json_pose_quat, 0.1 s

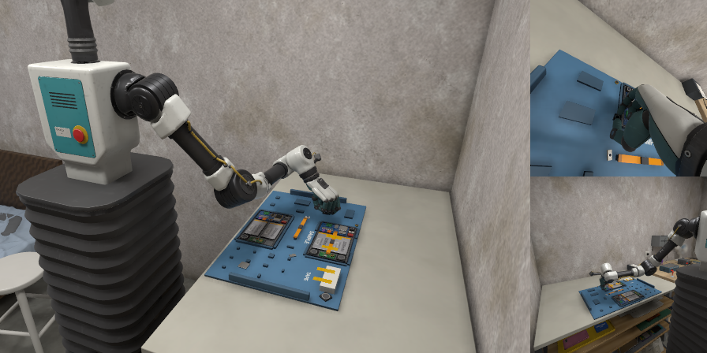R 380 -577 34, 0 0 -100, -23 -97 0, 2, tips 18 33 107, 18 57 108, 7 44 64, -10 41 57, -21 40 52. Base. Camera -761 -780 682, 86 32 -40, 36 -93 0
{"arm": {"position": [0.380, -0.577, 0.034], "rotation": [0.001, 0.993, -0.117, -0.001], "gripper": 0.002, "thumb": [0.018, 0.033, 0.107], "index": [0.018, 0.057, 0.108], "middle": [0.007, 0.044, 0.064], "ring": [-0.010, 0.041, 0.057], "little": [-0.021, 0.040, 0.052]}, "base": [0.000, 0.000, 0.000]}

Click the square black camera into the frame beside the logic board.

{"arm": {"position": [0.366, -0.533, 0.036], "rotation": [0.000, 0.997, -0.078, -0.001], "gripper": 0.000, "thumb": [0.019, 0.044, 0.101], "index": [0.020, 0.046, 0.102], "middle": [0.007, 0.044, 0.063], "ring": [-0.010, 0.042, 0.056], "little": [-0.021, 0.041, 0.052]}}
